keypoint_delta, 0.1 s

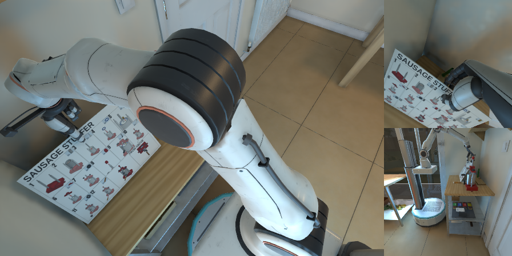R -425 596 340, 20 97 -13, -79 24 56, 16, tips 21 48 176, 34 86 177, 9 85 178, -14 59 82, -31 58 74. Base. Camera 1614, -4 86 52, 100 5 0

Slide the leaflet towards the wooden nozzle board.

R500500500522493484477506516t500488500i501514500m500516499r500498507l500498506
